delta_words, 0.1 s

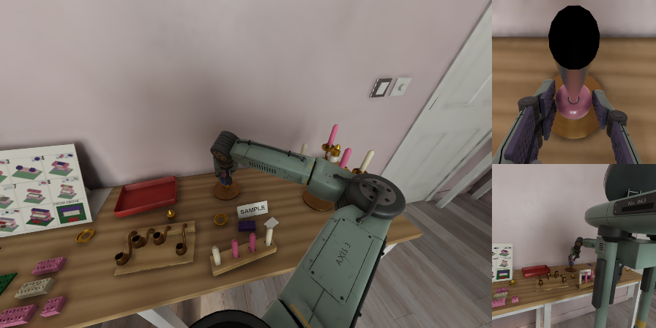R -88 450 546, -12 84 53, 98 0 22, 45. Base. Camera 562, 0 59 80, 100 0 0

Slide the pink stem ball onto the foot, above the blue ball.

R right 0 tipaway 0 open 16 B500500500
